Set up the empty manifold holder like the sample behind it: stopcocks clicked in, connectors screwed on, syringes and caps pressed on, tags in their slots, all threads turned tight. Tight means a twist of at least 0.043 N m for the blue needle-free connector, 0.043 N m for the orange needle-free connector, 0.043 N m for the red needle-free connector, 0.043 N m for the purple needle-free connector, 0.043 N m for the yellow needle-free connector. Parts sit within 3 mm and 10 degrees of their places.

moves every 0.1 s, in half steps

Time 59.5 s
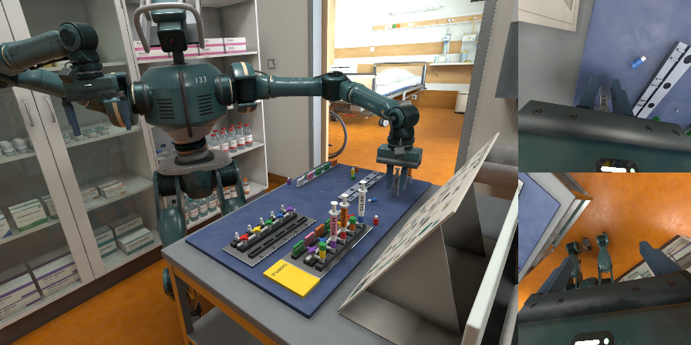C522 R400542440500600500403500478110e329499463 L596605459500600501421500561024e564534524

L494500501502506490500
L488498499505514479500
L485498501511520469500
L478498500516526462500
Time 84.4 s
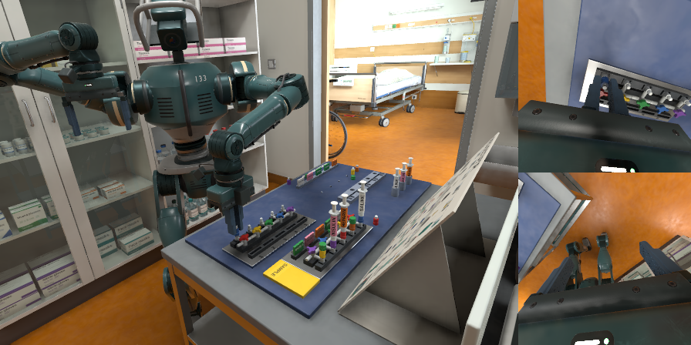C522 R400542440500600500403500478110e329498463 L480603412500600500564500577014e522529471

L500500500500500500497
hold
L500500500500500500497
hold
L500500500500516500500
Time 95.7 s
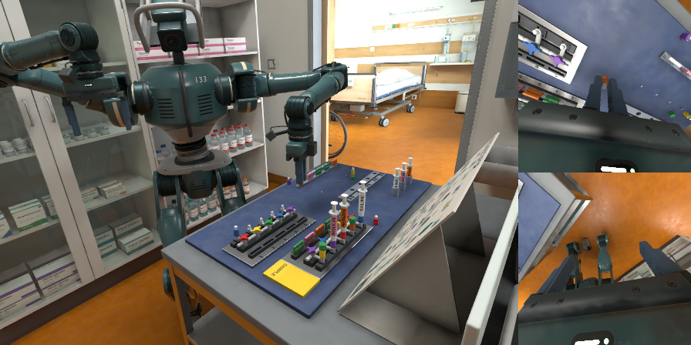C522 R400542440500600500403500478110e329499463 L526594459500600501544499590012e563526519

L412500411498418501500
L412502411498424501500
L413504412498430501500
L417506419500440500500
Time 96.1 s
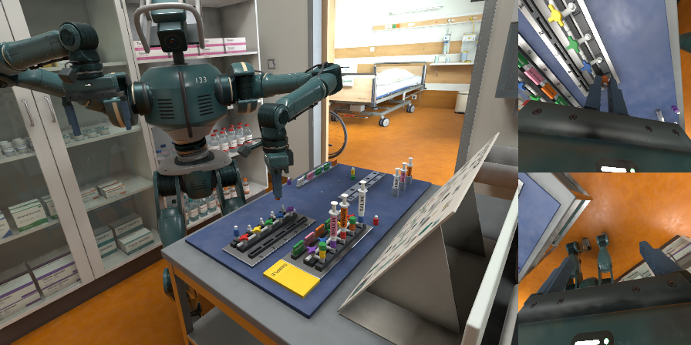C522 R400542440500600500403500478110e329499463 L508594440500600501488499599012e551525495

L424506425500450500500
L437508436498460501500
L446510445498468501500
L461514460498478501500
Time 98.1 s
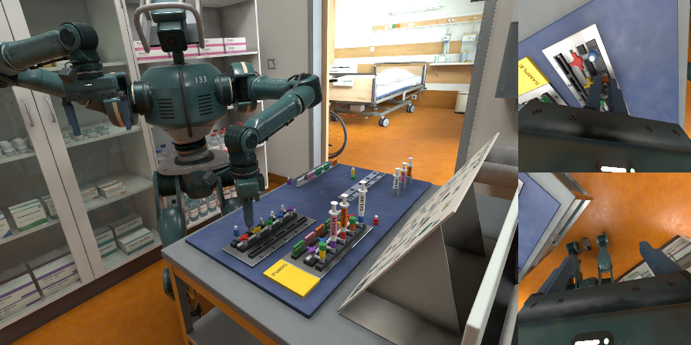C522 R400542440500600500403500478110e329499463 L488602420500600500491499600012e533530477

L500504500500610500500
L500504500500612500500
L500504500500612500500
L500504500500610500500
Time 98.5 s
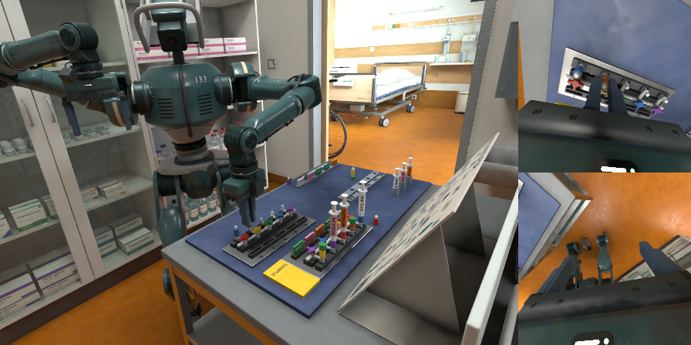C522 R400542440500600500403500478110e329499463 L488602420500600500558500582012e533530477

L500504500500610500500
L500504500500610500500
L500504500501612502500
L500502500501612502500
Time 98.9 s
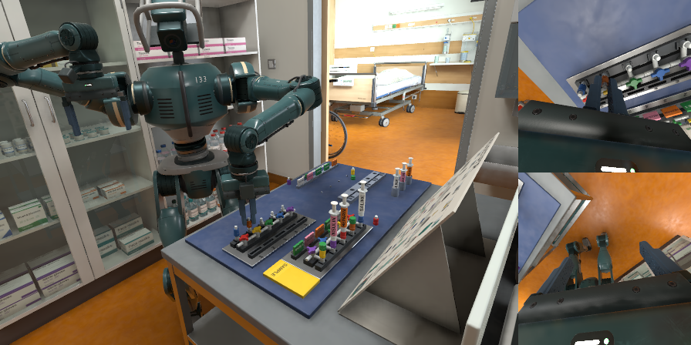C522 R400542440500600500403500478110e329499463 L488602420500600500600500505012e533531478

L500502500500612500500e502498499
L500502500500610500500
L500502500500610500500
L500502500500610500500
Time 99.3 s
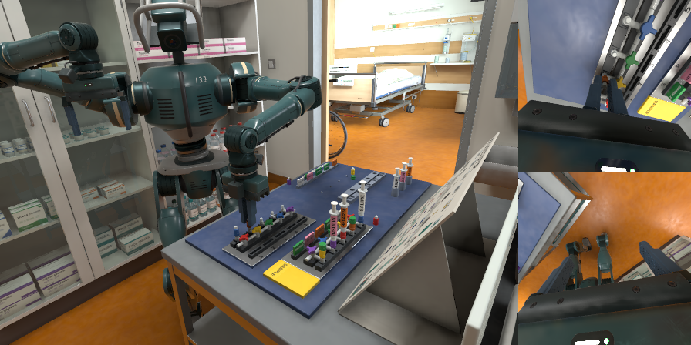C522 R400542440500600500403500478110e329499463 L488603420500600500572500431012e533531478

L500502500500610500500
L500502500500610500500
L500502500500610500500
L500502500500610500500
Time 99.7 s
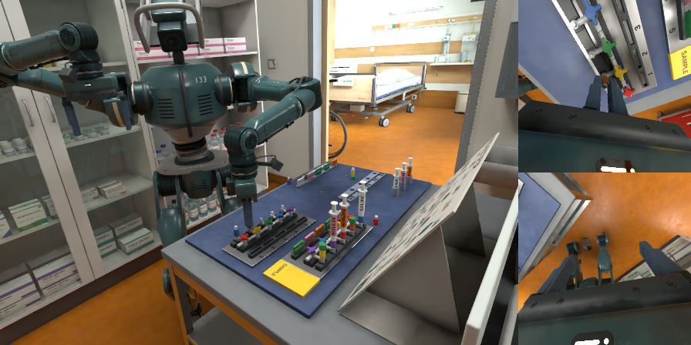C522 R400542440500600500403500478110e329499463 L488603420500600500501500400012e533532478

L500502500500610500500e499496498
L500502500500610500500
L500502500500610500500
L500500500500610500500
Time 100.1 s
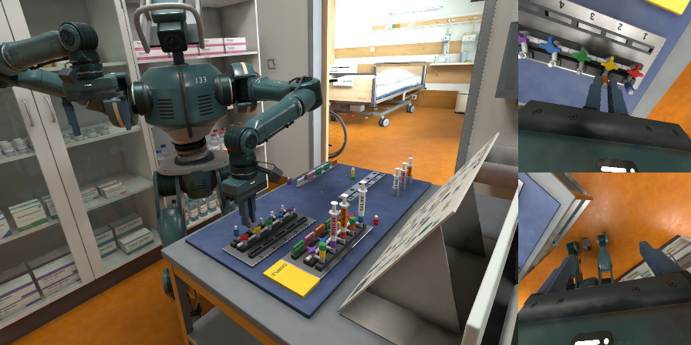C522 R400542440500600500403500478110e329499463 L488603420500600500436500423012e534532478

L500500500502610499500
L500500500502610499500
L500500500500610500500
L500500500500608500500
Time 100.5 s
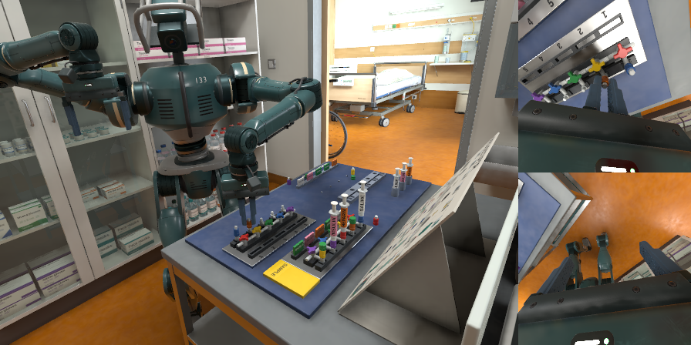C522 R400542440500600500403500478110e329499463 L488603420500600500400500503012e534533478

L500500500500594500500
L500500500500576500500
L500500500500544500500e500494500
hold
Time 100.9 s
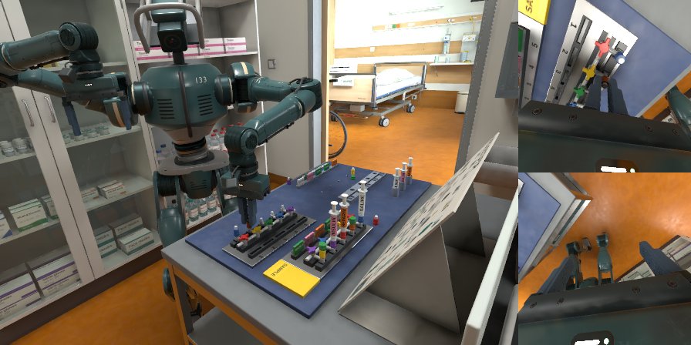C522 R400542440500600500403500478110e329499463 L488603420500600500412500547012e534533478

hold
hold
L500500500500500500507
hold
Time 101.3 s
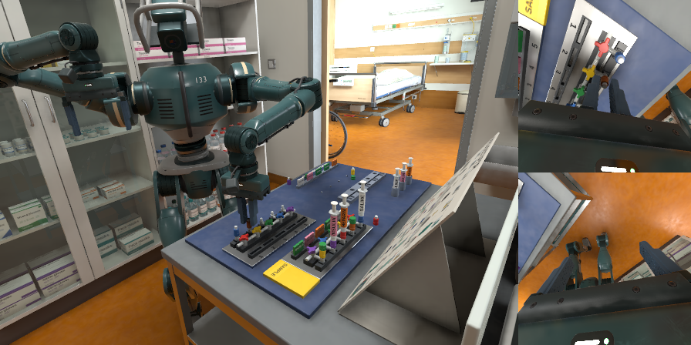C522 R400542440500600500403500478110e329499463 L488603420500600500412500547019e534532478

hold
hold
L500500500500484500500
L500500500500458500500
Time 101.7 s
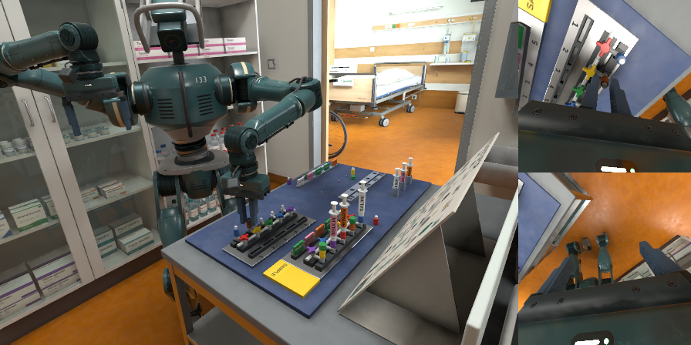C522 R400542440500600500403500478110e329499463 L488603420500600500408500540019e534532478

L500500500500430500500
L500500500500408500500
L500500500500398500500
L500500500500392500500
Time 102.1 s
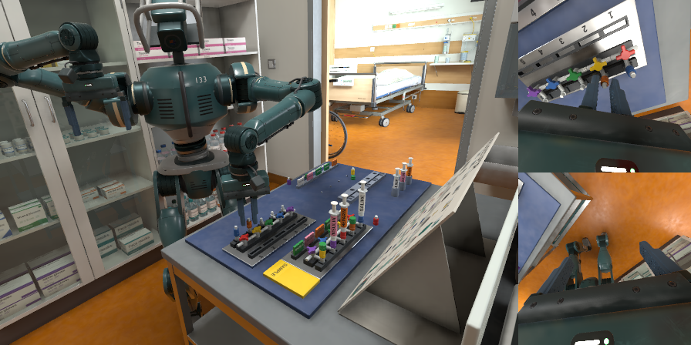C522 R400542440500600500403500478110e329499463 L488603420500600500404500474019e533533478

L500500500500392500500
L500500500500394500500e500494500
L500500500500394500500
L499500498500392500500
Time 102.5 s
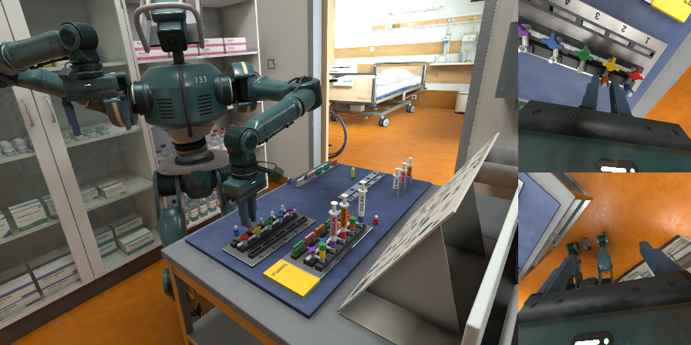C522 R400542440500600500403500478110e329499463 L488603420500600500451500413019e533532478

L500500500500392500500
L500500500500392500500
L500500500500392500500
L500500500500392500500
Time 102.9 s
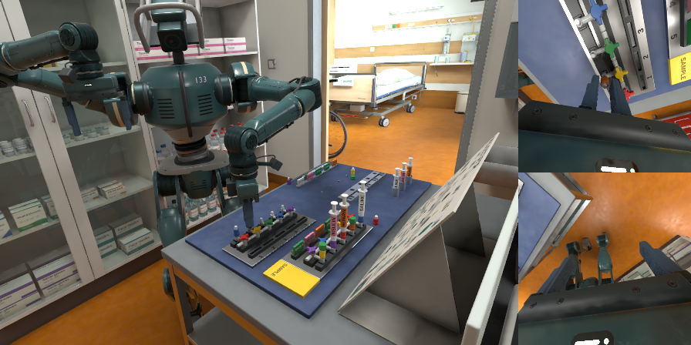C522 R400542440500600500403500478110e329499463 L488603420500600501517501402019e533532478

L500500500500394500500e499494498
L500500500500392500500
L500500500499392498500
L500500500499392498500
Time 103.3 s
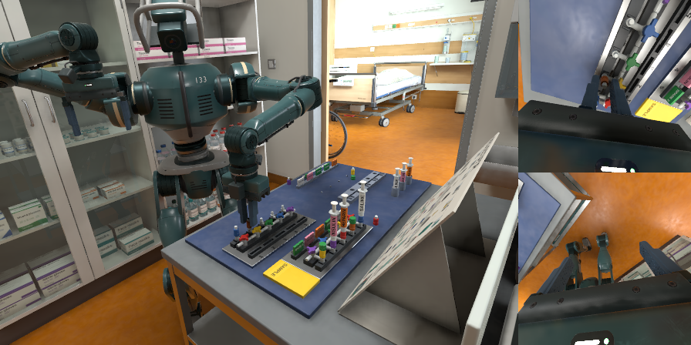C522 R400542440500600500403500478110e329499463 L488603420500600501587500451019e533532478

L500500500500392500500
L500500500500394500500
L500500500500392500500
L500500500500392500500e502494499
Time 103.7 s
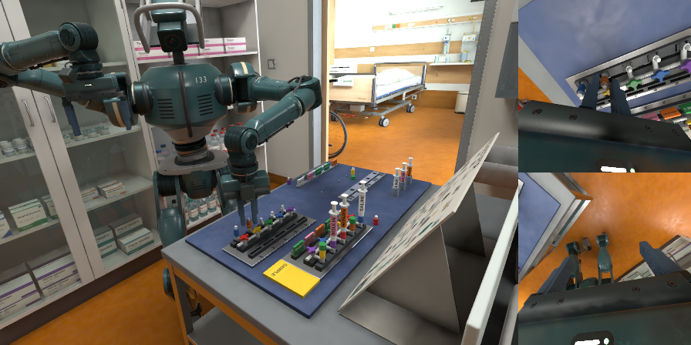C522 R400542440500600500403500478110e329499463 L488603420500600501596500528019e533532478

L500500500500400500500
L500500500499416498500
L500500500499442498500
L500500500500472500500
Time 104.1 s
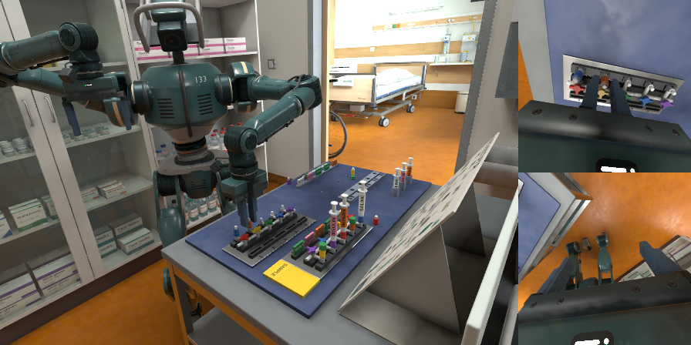C522 R400542440500600500403500478110e329499463 L488603420500600500569500572019e533531477

hold
hold
L500500500500502500497
hold
hold
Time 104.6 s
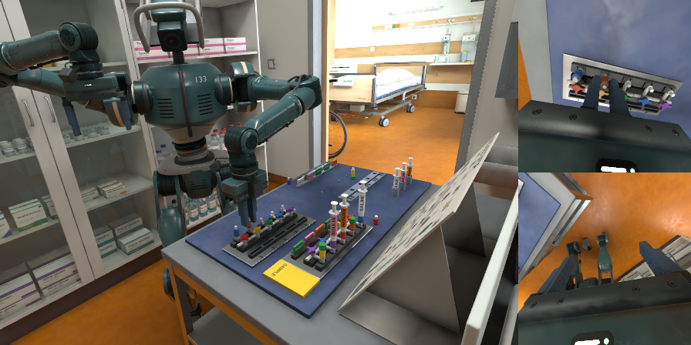C522 R400542440500600500403500478110e329499463 L488603420500600500569500573016e533531478

L500500500500500500497
hold
L500500500500500500497
hold
hold
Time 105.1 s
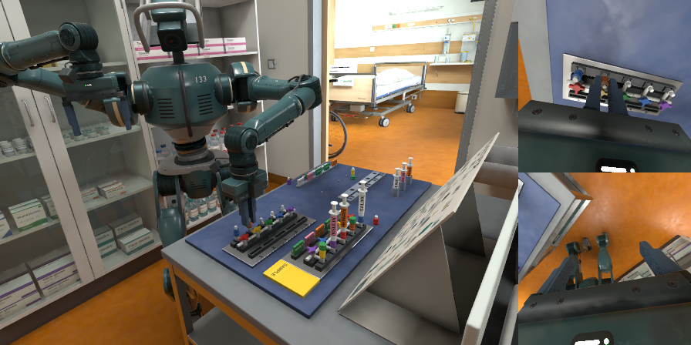C522 R400542440500600500403500478110e329499463 L488603420500600500569500573012e533531477

L500500500500516500500
L500500500500542500500
L500500500500570500500
L500500500500592500500
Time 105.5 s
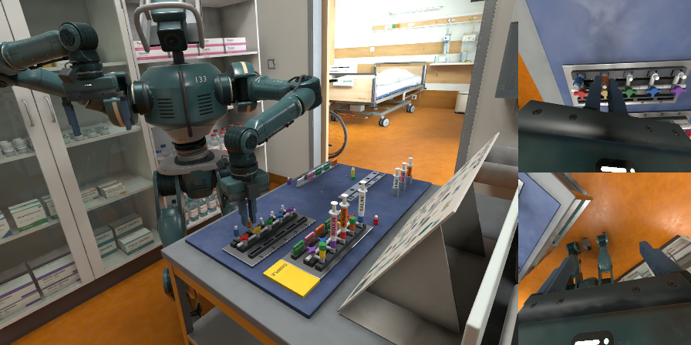C522 R400542440500600500403500478110e329499463 L488603420500600500586500550012e533531478

L500500500500602500500
L500500500500606500500
L500500500500606500500e499498498
L500500500500608500500
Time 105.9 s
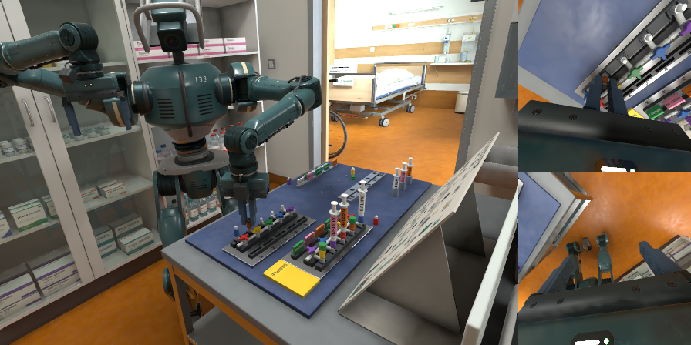C522 R400542440500600500403500478110e329499463 L488603420500600500595500468012e533532478

L500500500500608500500
L500500500500608500500
L500500500500608500500
L500500500500608500500
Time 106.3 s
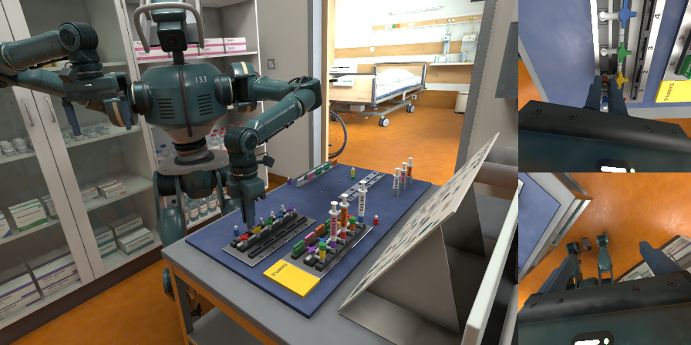C522 R400542440500600500403500478110e329499463 L488603420500600500543500410012e533532478

L500500500500608500500
L500500500500608500500
L500500500500606500500e499494498
L500500500500608500500
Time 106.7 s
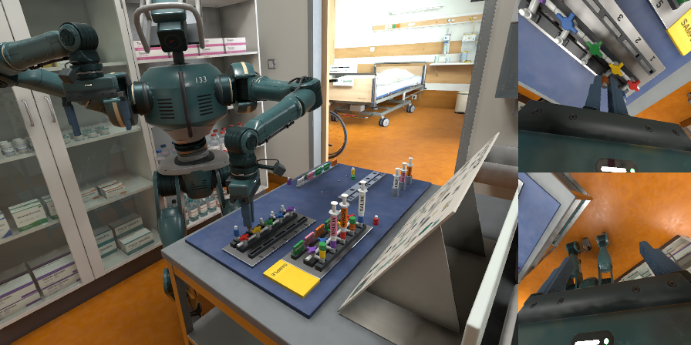C522 R400542440500600500403500478110e329499463 L488603420500600500467500406012e534532478

L500500500502606499500
L500500500502608499500
L500500500500608500500
L500500500500608500500
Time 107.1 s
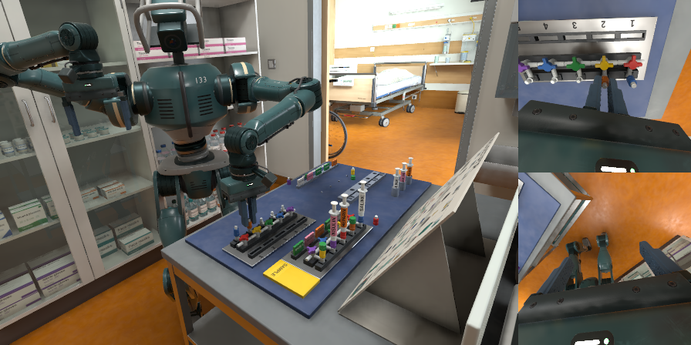C522 R400542440500600500403500478110e329499463 L488603420500600500410500457012e533533478

L500500500500608500500
L500500500500608500500
L500500500500600500500
L500500500500584500500
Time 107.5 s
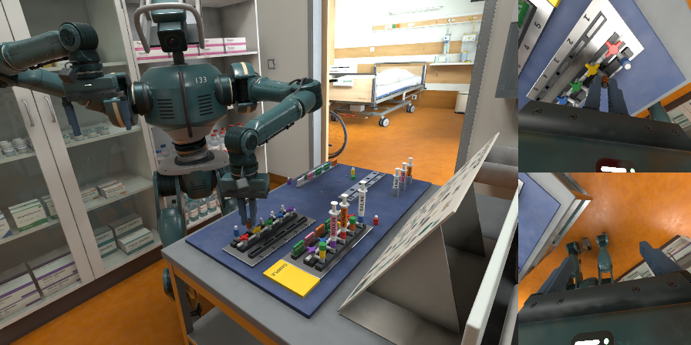C522 R400542440500600500403500478110e329499463 L488603420500600500402500522013e534533478

L500500500500558500500
L500500500500528500500
hold
hold
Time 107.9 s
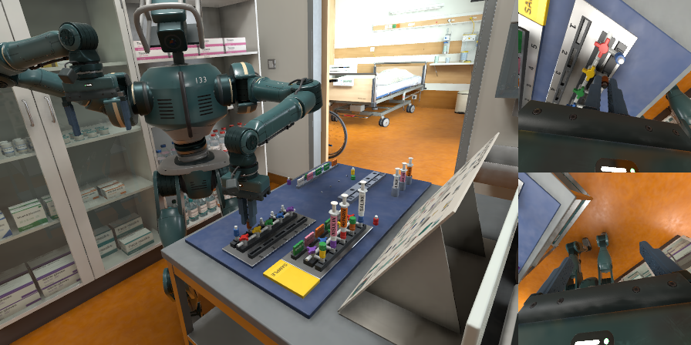C522 R400542440500600500403500478110e329499463 L488603420500600500412500547012e534533478

L500500500500500500508
hold
hold
hold
L500498500
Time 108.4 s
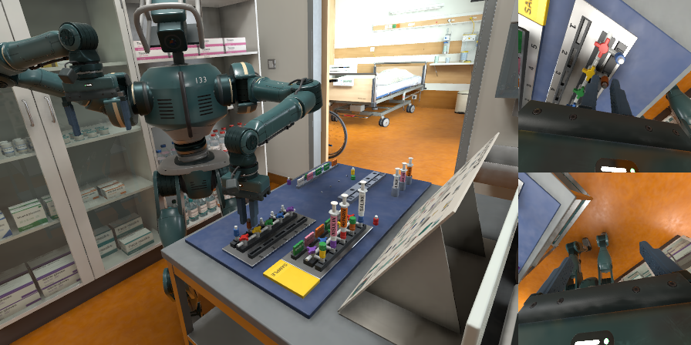C522 R400542440500600500403500478110e329499463 L488603420500600500412500547020e534533478

L500494500
L500484500
Re500498500 L500466500e500476500
L500444500
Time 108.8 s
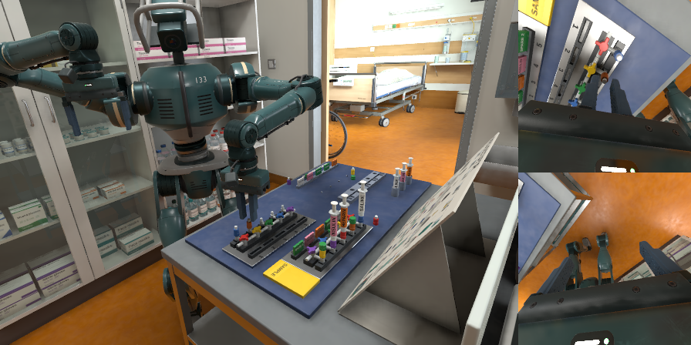C522 R400542440500600500403500478110e329499463 L488598420500600500412500547020e534531478

L503418501500496500500
L508398503502492499500
L517398502502484499500
L524412503500472500504
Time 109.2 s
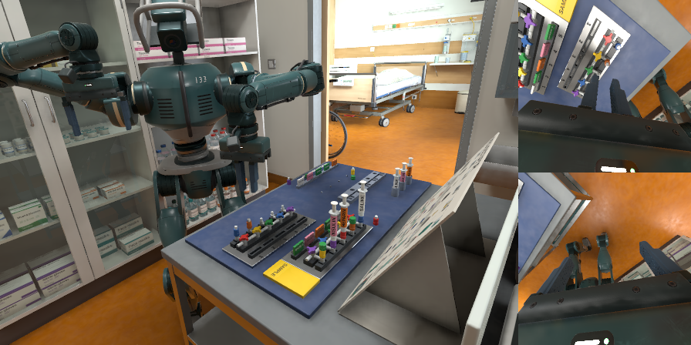C522 R400542440500600500403500478110e329499463 L490578420500600500408500539020e535522480

L539446505500452500500
L549478503500432500500
L554496503500416500500
L555500505500408500500e523490522
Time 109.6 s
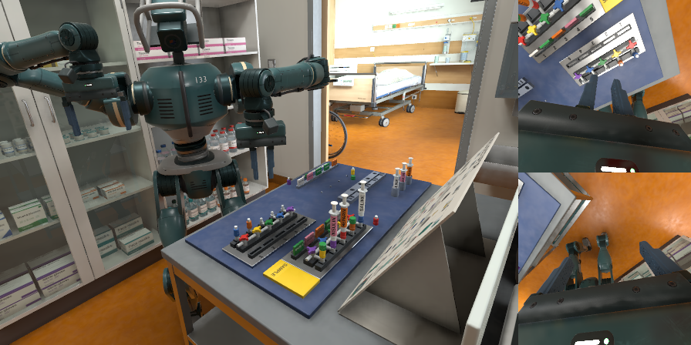C522 R400542440500600500403500478110e329499463 L501573421500600500401500487024e540519484

L553502506500404500500
L552500504500404500500
L549500503500402500500
L548500504500402500500
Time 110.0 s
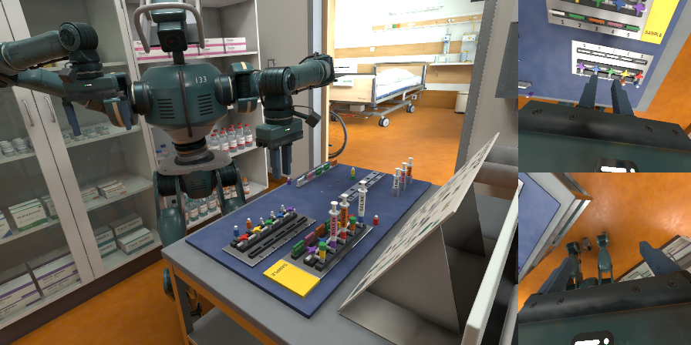C522 R400542440500600500403500478110e329499463 L512573422500600500433500425024e545518489

L543500504500402500500
L543500504500402500500
L542500503502404499500e510492515
L542500503502402499500
